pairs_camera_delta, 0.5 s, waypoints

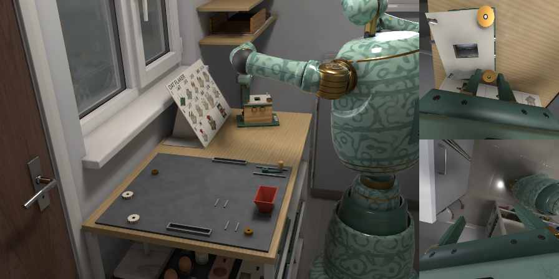R 765 -365 2006, 4 90 43, 21 41 -89, 110. L 163 -180 1867, 5 90 43, -29 42 -86, 36. Base. Camera 772, -5 -90 -43

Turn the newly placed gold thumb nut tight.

R: position x=+0 y=+0 z=-1 rotation rx=+0.1 ry=-0.2 rz=-0.3 | L: position x=+0 y=+0 z=+0 rotation rx=-0.5 ry=-9.4 rz=-4.5 grip=-36 | base forward=+0 left=+0 turn_left=+0.0
